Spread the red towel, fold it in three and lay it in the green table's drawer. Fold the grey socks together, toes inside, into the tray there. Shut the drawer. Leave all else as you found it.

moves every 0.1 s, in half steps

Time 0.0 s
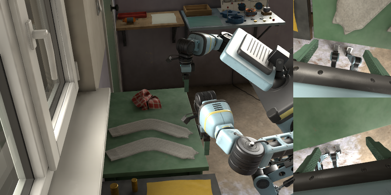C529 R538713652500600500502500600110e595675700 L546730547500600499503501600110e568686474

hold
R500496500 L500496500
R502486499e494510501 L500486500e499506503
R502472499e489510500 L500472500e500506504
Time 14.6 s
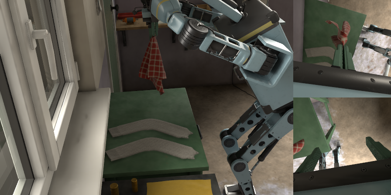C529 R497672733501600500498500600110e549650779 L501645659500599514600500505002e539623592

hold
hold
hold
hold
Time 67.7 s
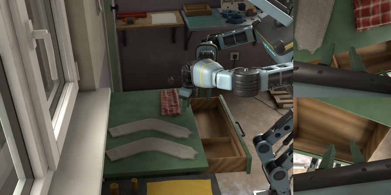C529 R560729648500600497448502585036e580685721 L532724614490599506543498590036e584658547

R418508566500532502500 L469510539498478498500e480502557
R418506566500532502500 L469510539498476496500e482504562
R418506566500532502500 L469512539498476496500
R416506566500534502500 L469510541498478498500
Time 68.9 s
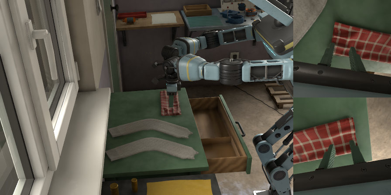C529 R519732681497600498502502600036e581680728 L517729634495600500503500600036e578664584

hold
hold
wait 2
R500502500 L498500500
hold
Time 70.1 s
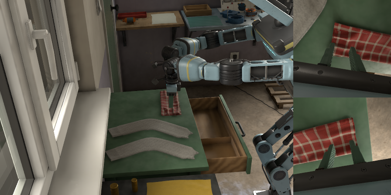C529 R519733681496600499503501600036e581680728 L517731635494600501504500600036e578664584

R498516508502502502500 L500532502498500498500
R498522508502502502500 L500540502
R500526508 L500540504
R500526504 L500534500
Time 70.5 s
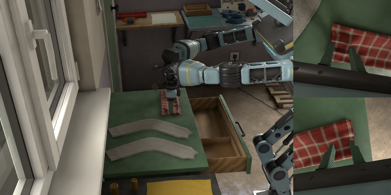C529 R518738682496600500504500600036e582682728 L517738635495600500504500600036e579669588

R500522502e500502502 L500524500
R500516500 L500516500
hold
R500512500500500500500
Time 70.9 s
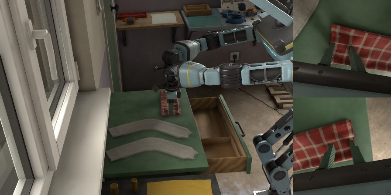C529 R518739682495600500504500600036e582682729 L517740635495600500504501600036e579671589

L500510500
hold
R500512500500500500490 L500510500502500500490
R500512496500504500500 L500510504502502500500
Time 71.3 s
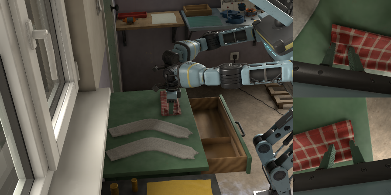C529 R518739682495600501504500600029e582682729 L517740635495600499504501600027e579671588

R500512492500506500490 L500510508500506498490
R498512490498506498490 L500510514500508498490
R498512490498506498490 L500510514502508500490
R498512488498508500491 L500510512502506500491
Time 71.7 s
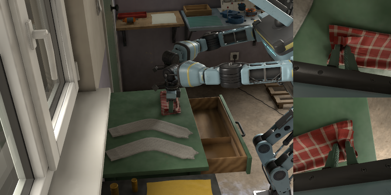C529 R518739681495600501509500600011e581683727 L517740637495600500509501600008e579671591

R500512486498508500491 L500510512500506500494
R500512488498506500495 L500510512500508500500
R500510490500506500500 L500510510502508500500
L500510508
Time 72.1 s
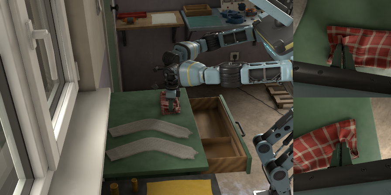C529 R518739679495600501514500599002e581683726 L517740638495600500513501599005e580671592

hold
L502510504500500498500
hold
hold
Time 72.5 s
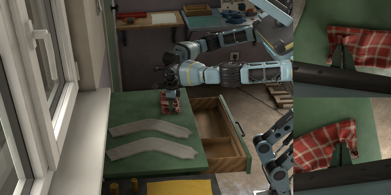C529 R518739678495600501514500599002e581683726 L517740639495600500514501599005e580671593

L500510502
hold
L500508502
R498508498 L500506502
R500504498498500500540 L500504502
R500500498 L500502500500500500495
R500498502
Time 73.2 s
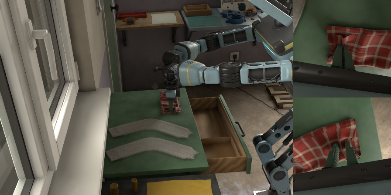C529 R518739678495600500514500599017e581683726 L517740639495600500514501599003e580671593

R500498504 L500502500
R500496506 L500500500
R500492506498496498500 L500498500
R500488508494492496500 L500492500e498488498
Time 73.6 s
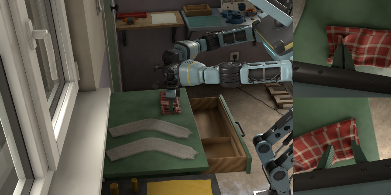C529 R518738679496600499512501599042e581683727 L517740639495600500514501599002e580671593

R500482510492488494500 L500486500
R502480512490488494500 L498484500
R502484508492490496500 L500488500
R502492506494492498500 L500492500
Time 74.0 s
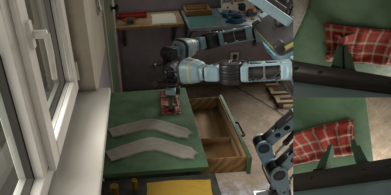C529 R518734681500600493504507600042e581681729 L517737639495600500514501599002e579669592

L500496500
hold
hold
R500502504502502500500 L500504500
R500504510 L500506500
